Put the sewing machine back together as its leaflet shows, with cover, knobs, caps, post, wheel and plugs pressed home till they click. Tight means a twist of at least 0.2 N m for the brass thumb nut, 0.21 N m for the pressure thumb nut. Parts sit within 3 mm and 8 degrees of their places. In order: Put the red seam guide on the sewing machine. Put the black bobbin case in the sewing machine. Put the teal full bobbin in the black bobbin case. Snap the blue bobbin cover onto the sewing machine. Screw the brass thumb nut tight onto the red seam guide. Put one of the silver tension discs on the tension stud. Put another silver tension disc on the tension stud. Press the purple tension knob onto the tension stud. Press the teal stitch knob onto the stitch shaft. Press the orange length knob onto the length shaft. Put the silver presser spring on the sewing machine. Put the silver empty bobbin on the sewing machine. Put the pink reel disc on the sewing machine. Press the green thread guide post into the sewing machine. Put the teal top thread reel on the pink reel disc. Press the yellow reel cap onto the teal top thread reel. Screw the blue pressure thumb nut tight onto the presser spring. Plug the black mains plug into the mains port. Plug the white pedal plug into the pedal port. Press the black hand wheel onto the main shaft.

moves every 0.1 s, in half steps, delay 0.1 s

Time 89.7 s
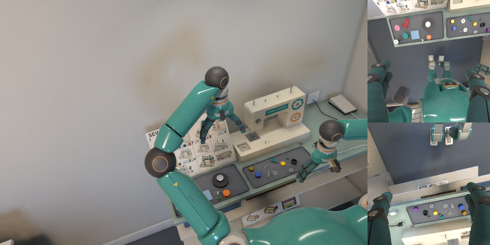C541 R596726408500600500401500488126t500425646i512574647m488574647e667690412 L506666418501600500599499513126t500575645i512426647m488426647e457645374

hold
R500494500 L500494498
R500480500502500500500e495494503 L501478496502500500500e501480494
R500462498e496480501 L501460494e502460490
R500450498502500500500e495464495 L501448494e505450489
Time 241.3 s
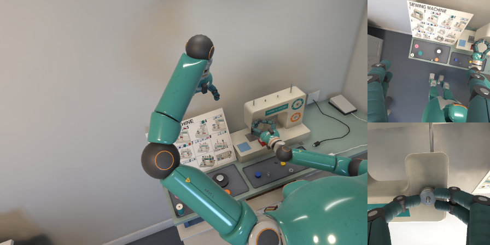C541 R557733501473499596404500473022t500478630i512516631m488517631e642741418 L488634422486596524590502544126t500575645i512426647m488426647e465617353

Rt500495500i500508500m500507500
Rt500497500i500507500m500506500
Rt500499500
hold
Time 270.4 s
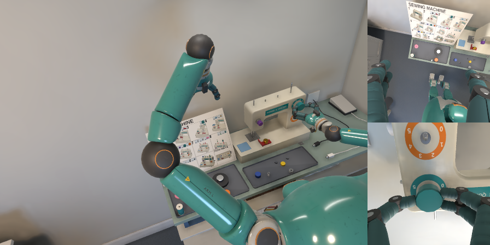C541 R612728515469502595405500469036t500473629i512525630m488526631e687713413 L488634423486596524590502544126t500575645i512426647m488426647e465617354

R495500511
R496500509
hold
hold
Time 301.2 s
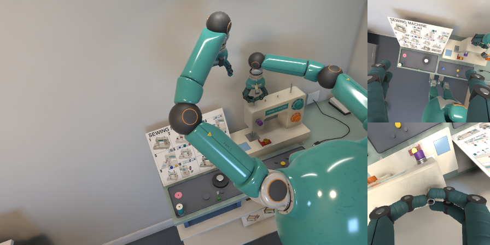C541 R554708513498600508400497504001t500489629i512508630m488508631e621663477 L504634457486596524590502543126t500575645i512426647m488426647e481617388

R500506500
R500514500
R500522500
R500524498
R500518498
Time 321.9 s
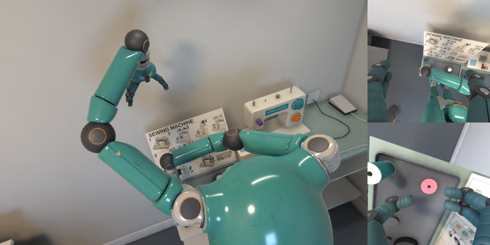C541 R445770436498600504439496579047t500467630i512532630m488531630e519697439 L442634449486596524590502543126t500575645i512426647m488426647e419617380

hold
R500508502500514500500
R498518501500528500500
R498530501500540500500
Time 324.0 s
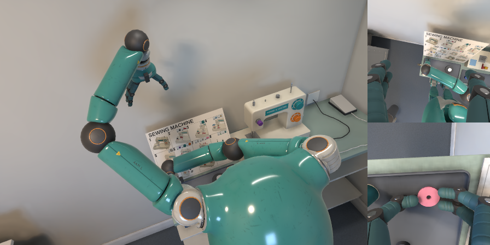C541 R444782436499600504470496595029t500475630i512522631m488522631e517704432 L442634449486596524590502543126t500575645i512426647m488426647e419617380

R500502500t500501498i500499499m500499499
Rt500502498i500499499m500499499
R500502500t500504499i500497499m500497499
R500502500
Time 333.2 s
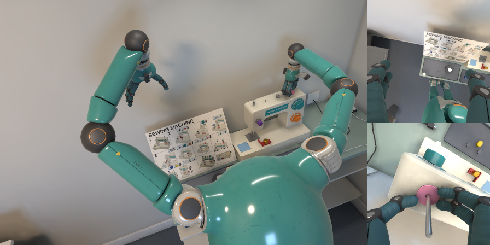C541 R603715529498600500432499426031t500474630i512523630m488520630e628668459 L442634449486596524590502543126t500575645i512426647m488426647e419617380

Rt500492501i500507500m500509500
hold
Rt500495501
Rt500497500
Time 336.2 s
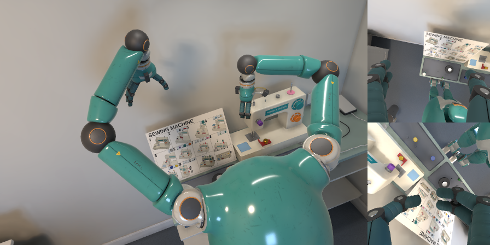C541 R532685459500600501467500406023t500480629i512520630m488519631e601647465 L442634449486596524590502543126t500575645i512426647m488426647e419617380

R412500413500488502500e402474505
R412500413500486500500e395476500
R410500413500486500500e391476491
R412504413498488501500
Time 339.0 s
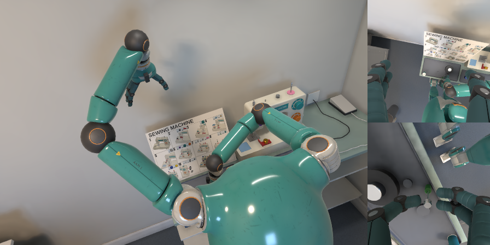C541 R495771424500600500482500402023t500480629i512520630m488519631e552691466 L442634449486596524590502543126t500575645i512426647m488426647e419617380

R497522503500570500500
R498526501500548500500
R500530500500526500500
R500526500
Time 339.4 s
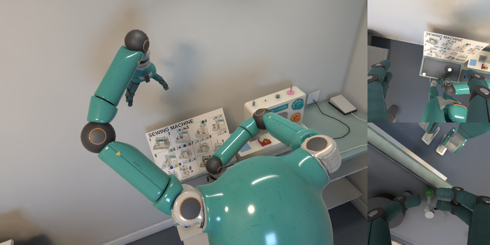C541 R495776425500600500442500419023t500480629i512520630m488519631e554698465 L442634449486596524590502543126t500575645i512426647m488426647e419617380

R500520500500502500500t500504500i500496500m500495499
R500510500t500505500i500495500
Ri500495500m500495500
Rt500503500i500495500m500495500
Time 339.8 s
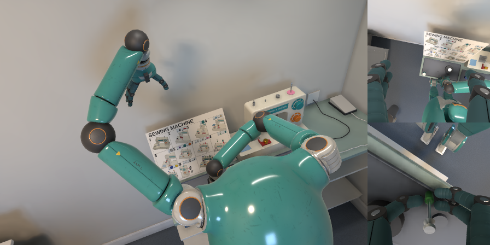C541 R495780425501600500440500420015t500483629i512516630m488515630e554701465 L442634449486596524590502543126t500575645i512426647m488426647e419617380

R500500500t500503500i500495500m500495500
Rt500503500i500495500m500495500
Rt500503500i500495500m500495500
Rt500504500i500495500m500495500
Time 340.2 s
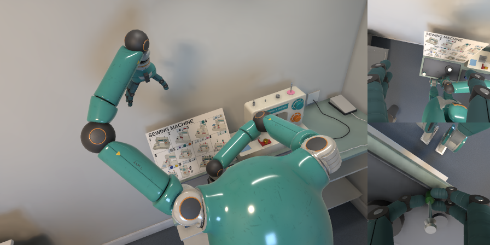C541 R495780425500600500440500420007t500486629i512511631m488510631e554701465 L442634449486596524590502543126t500575645i512426647m488426647e419617380

Rt500500499i500499500m500500499
Rt500501498i500499498m500499498
Rt500503497i500498498m500498498
hold
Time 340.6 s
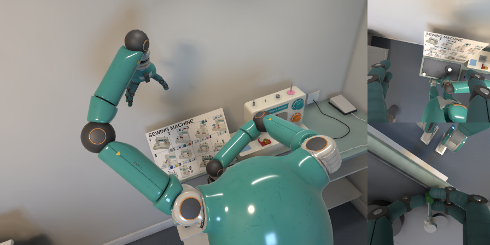C541 R495780425500600500440500420005t500487629i512509630m488508630e554701465 L442634449486596524590502543126t500575645i512426647m488426647e419617380

Ri500497499m500497499
Rt500503499
hold
hold
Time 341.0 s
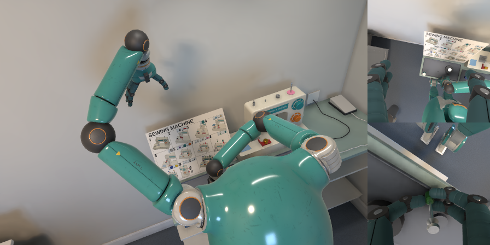C541 R495780425500600500440500420004t500487628i512509630m488508630e554701465 L442634449486596524590502543126t500575645i512426647m488426647e419617380

R500492500
R503482503500502500500
R510460517500508500500
R521438532500512500500
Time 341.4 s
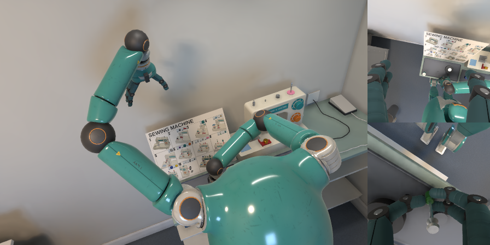C541 R496777425500600500439500421004t500488629i512509630m488508630e554700465 L442634449486596524590502543126t500575645i512426647m488426647e419617380

R534420547500518500500e553440529
R544412556500524500500e565432528
R547406563500524500500
R547406563498524500500
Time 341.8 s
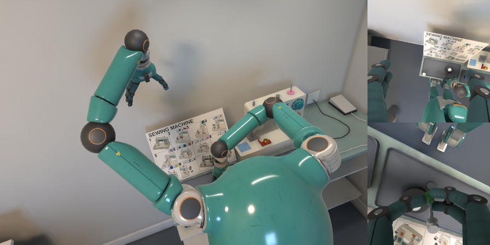C541 R503759436500600500428500431004t500488629i512509630m488508630e565689471 L442634449486596524590502543126t500575645i512426647m488426647e419617380

R545408562499526498500
R545408562500526498500
R546404564500524498500
R548404565500526498500
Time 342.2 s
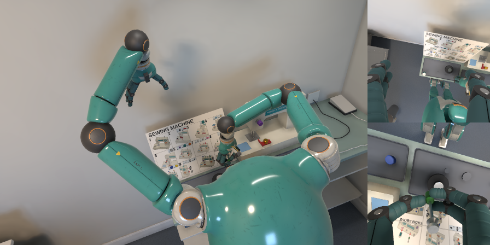C541 R515736451500600500415500447004t500488629i512509630m488508630e586672473 L442634449486596524590502543126t500575645i512426647m488426647e419617380

R548404565500526500500
R546406564500526500500
R545408562500524498500e552446481
R544410564500524498500
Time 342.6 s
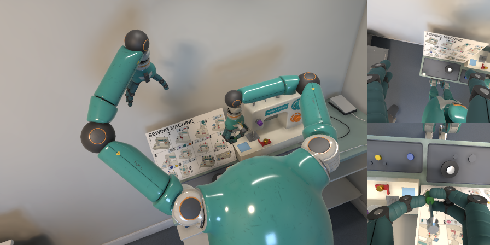C541 R525715465499600500406500465004t500488629i512509630m488508630e599661470 L442634449486596524590502543126t500575645i512426647m488426647e419617380

R549422569500526498500
R558438575500526498500
R564468583500526500500
R568496592500524500500t500503499i500496498
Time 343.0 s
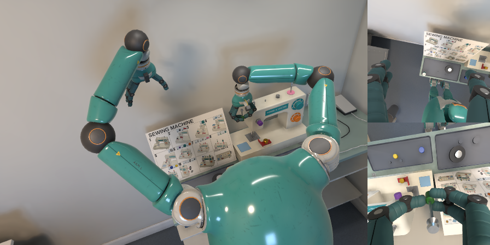C541 R535702478500600500402500481004t500488629i512509630m488508630e607656466 L442634449486596524590502543126t500575645i512426647m488426647e419617380

R572512595500524498500
R572514595500524498500e527506490
R572514595500526498500
R572512595502526499500
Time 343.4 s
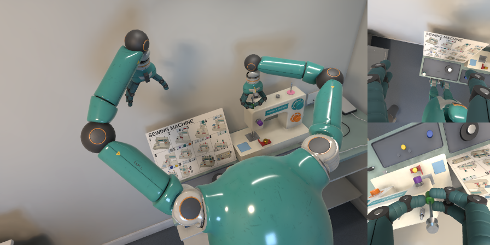C541 R551704499500600499400500499003t500488629i512509630m488508630e614658464 L442634449486596524590502543126t500575645i512426647m488426647e419617380

R572514595502524499500
R570514593502522499500
R553510570502518500500
R531506542502512500500
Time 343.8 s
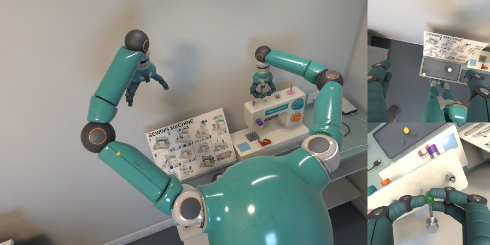C541 R567707520499600499402500519003t500488629i512509630m488508630e615661465 L442634449486596524590502543126t500575645i512426647m488426647e419617380

R514502520
R506502510500502498500
hold
hold
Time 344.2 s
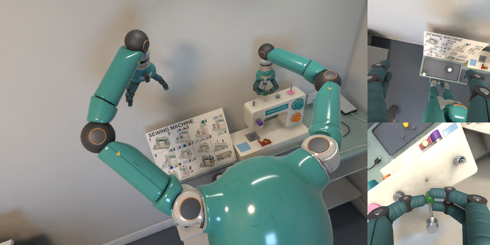C541 R569707523500600499402500521003t500488629i512509630m488508630e614661465 L442634449486596524590502543126t500575645i512426647m488426647e419617380

hold
hold
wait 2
R501500496
R500502492500500502500
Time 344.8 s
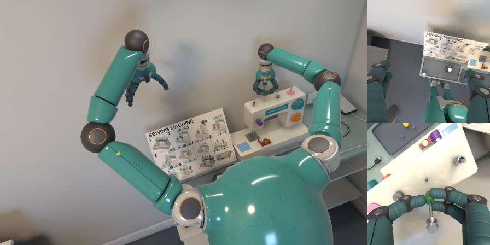C541 R569707523500600500402500521003t500488629i512509630m488508630e614661465 L442634449486596524590502543126t500575645i512426647m488426647e419617380

R500502490
R500502490499500504500
R500502490
R500504490500500502500
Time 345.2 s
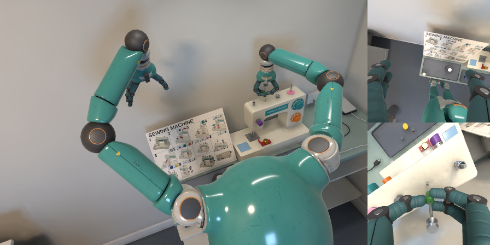C541 R569708521498600499402498521003t500488629i512509630m488508630e616662464 L442634449486596524590502543126t500575645i512426647m488426647e419617380

R498504489499500504500
R498502489
R500502490498500501500
R500504490498500501500e508494494
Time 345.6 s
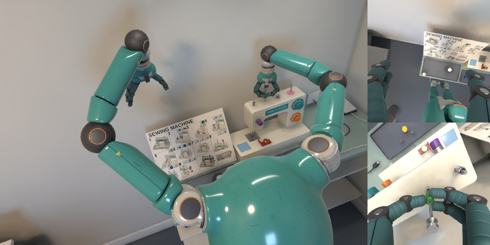C541 R569708519496600499402497521003t500488629i512509630m488508630e618662463 L442634449486596524590502543126t500575645i512426647m488426647e419617380

R500506492
R501506496500500502500
R500512498
R500512500
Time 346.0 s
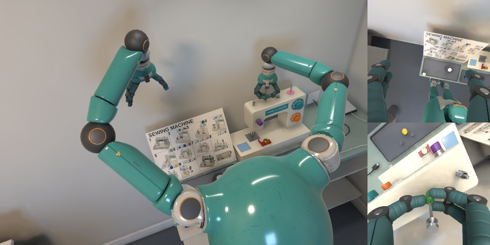C541 R569710517495600498402496521003t500488629i512509630m488508630e620662462 L442634449486596524590502543126t500575645i512426647m488426647e419617380

R500512500
R500510500
R500510500
R500508500
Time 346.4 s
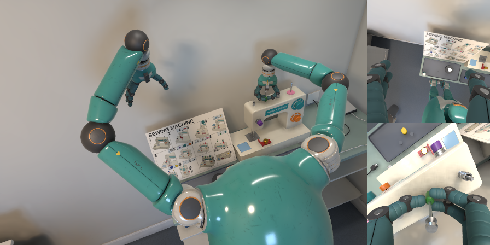C541 R569712517495600498402496521003t500488629i512509630m488508630e620663462 L442634449486596524590502543126t500575645i512426647m488426647e419617380

R500506500
hold
hold
R500504500t500505497i500496498m500496498
R500508500t500507496i500494497m500494497
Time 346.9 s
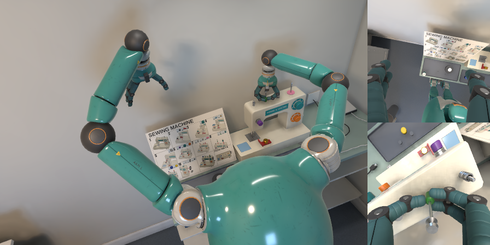C541 R569713517495600498402496521003t500488629i512509630m488508630e620663462 L442634449486596524590502543126t500575645i512426647m488426647e419617380

R500512500
R500516500
R498520500
R499524498
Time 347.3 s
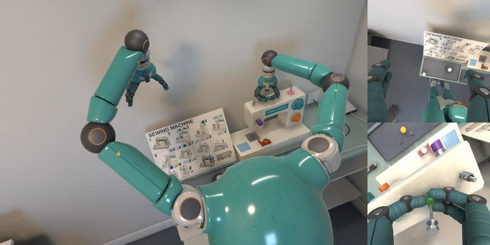C541 R569713517495600498402495521002t500488627i512508629m488507629e620663462 L442634449486596524590502543126t500575645i512426647m488426647e419617380

R500526498
R500530498
R499532498
hold
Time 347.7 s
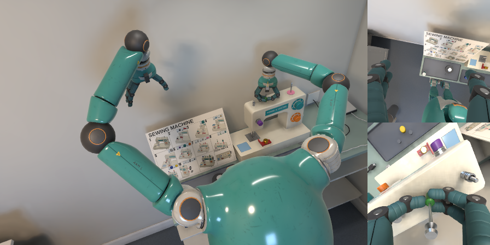C541 R569714517494600499402495521001t500488626i512507628m488507627e620664462 L442634449486596524590502543126t500575645i512426647m488426647e419617380

hold
R500514498
R500502498
R499500498
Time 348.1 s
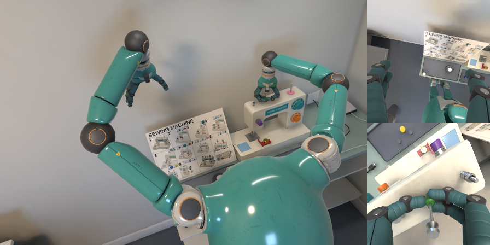C541 R569714517495600498402495521001t500488627i512507629m488506628e620664463 L442634449486596524590502543126t500575645i512426647m488426647e419617380

hold
R499502498
hold
hold
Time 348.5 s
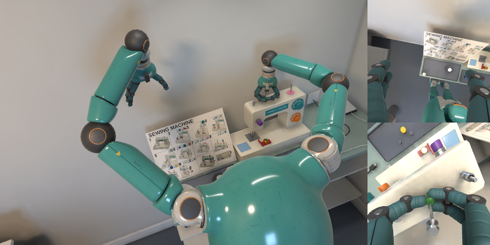C541 R569714517495600498402495521001t500488628i512507630m488507629e620664463 L442633449486596524590502543126t500575645i512426647m488426647e419617380

R499500498
hold
hold
R499498498
hold
R498498500
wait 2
Rt500506497m500496498
R499500498t500502499i500500499m500501500
Rt500497501i500505500m500506501
Rt500496501i500507500m500508501
Rt500496501i500507500m500508501
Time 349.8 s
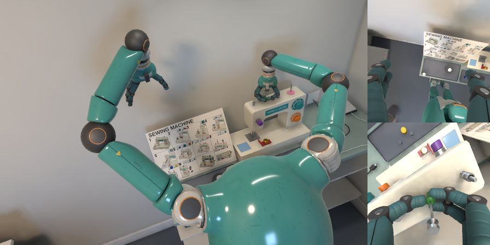C541 R569713517495600498402496521005t500487629i512510630m488509629e620663462 L442633449486596524590502543126t500575645i512426647m488426647e419617380

Rm500507501
Ri500502500m500502500
hold
R502502500i500499500m500499500
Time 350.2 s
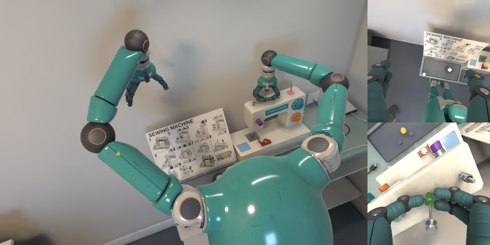C541 R569713517495600498402496521015t500484630i512516630m488516630e620663462 L442634449486596524590502543126t500575645i512426647m488426647e419617380

R502504500
hold
hold
hold
R500482500
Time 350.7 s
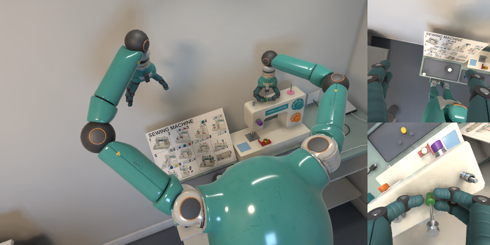C541 R569714517495600498402496521014t500484630i512515630m488515630e620664462 L442634449486596524590502543126t500575645i512426647m488426647e419617380

R502462500
R503440503
R502426500t500496500i500505500m500504500
R486436489t500488500i500513500m500513500e488468497
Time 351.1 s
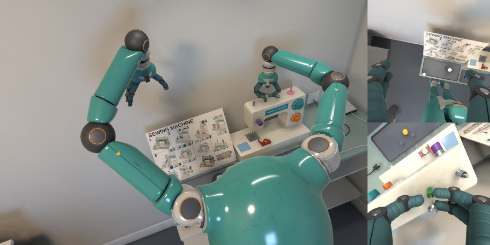C541 R570706517495600498402496521014t500484630i512515630m488515630e619661462 L442634449486596524590502543126t500575645i512426647m488426647e419617380

R470462472t500488500
R446500450
R425530435
R415546426500500498500
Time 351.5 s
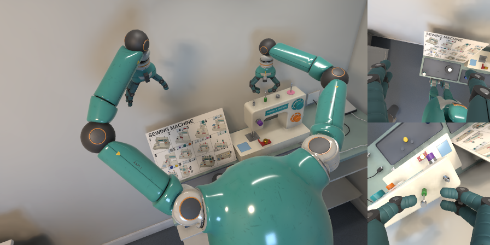C541 R563698511495600498402496521037t500472630i512526630m488527631e618657462 L442634449486596524590502543126t500575645i512426647m488426647e419617380

R412550421
R412550421e472508516
R412550421
R414548422500500500500
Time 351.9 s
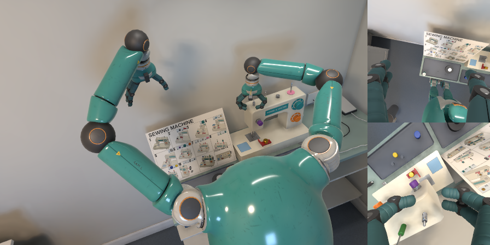C541 R542710493497600499402497521040t500471630i512528630m488528631e611660466 L442634449486596524590502543126t500575645i512426647m488426647e419617381

R415548424
R413550424
R412550421500500500500e424516519
R412550421e416514515
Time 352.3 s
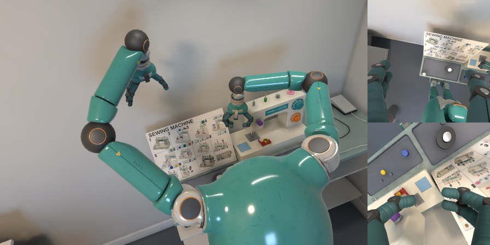C541 R526719478497600499402498521040t500471630i512528630m488528631e601663470 L442634449486596524590502543126t500575645i512426647m488426647e419617380

R412548421
R414552422
R415548424500500500500
R415548424
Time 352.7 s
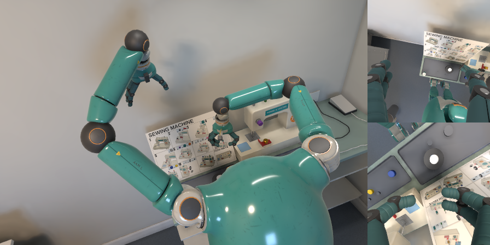C541 R507730461498600499402498521040t500471630i512528630m488528631e581667472 L442634449486596524590502543126t500575645i512426647m488426647e419617380

R414548422
R412550421e393524476
R412550421502500500500
R413548424
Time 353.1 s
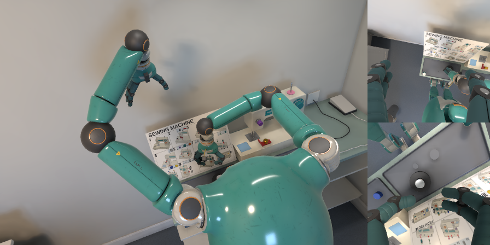C541 R488741444499600499402499521040t500471630i512528630m488528631e558673469 L442634449486596524590502543126t500575645i512426647m488426647e419617380

R415546424500500500500
R416548422500500500500
R416550422
R415548424
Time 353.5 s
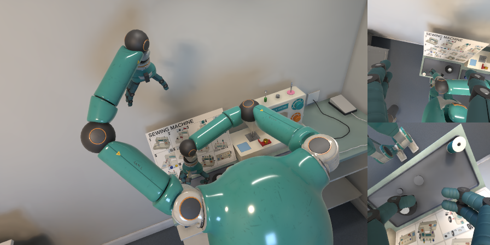C541 R467753426500600500402500522040t500471630i512528630m488528631e531683454 L442634449486596524590502543126t500575645i512426647m488426647e419617380

R421544428500500500500e421528417
R438536442
R458524461
R480512481
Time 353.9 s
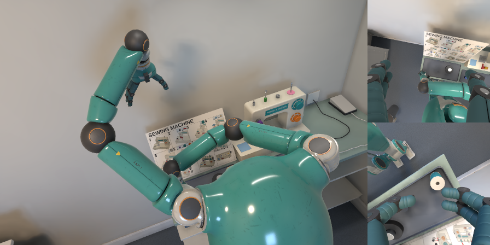C541 R451762412501600500402501522040t500471630i512528630m488528631e517688439 L442634449486596524590502543126t500575645i512426647m488426647e419617380

R493504496
hold
R500500500
hold
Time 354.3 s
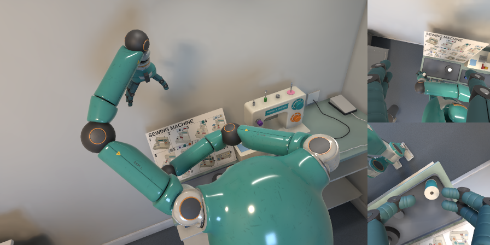C541 R449763410500600500402500522040t500471630i512528630m488528631e517689438 L442634449486596524590502543126t500575645i512426647m488426647e419617380

hold
R500498502
hold
R498498500
hold
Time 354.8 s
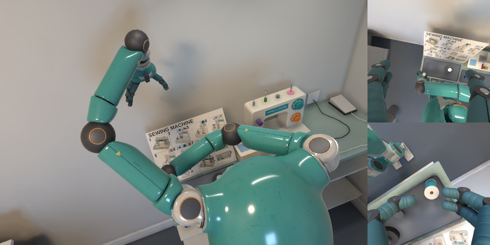C541 R449762411500600500402500522040t500471630i512528630m488528631e517689438 L442634449486596524590502543126t500575645i512426647m488426647e419617380

hold
hold
R499508504
R499520506
R496532507
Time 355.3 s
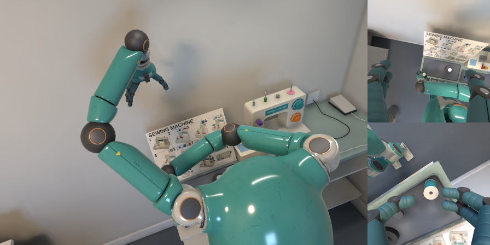C541 R449763411500600500402500522040t500471630i512528630m488528631e517689438 L442634449486596524590502543126t500575645i512426647m488426647e419617380

R496538509
R496538507
R497534503
R500524500502498500500
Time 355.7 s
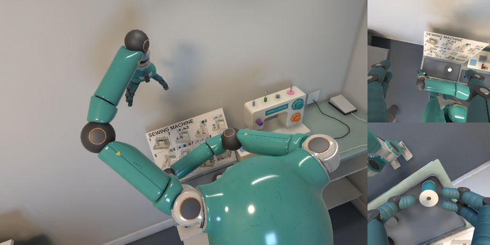C541 R448772413500600499402500522040t500471630i512528630m488528631e516695436 L442634449486596524590502543126t500575645i512426647m488426647e419617380

R500514500t500507500i500496500m500496500
R500508500500500500500t500508500i500495500m500495500
Rt500506500m500495500
Ri500495500m500495500
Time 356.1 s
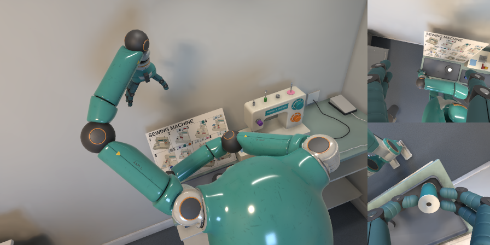C541 R448774413500600500402500521029t500478630i512524630m488524630e516696435 L442634449486596524590502543126t500575645i512426647m488426647e419617380

Ri500495500m500495500
Rt500501500m500495500
Rt500497500i500495501m500501500
Rm500501500
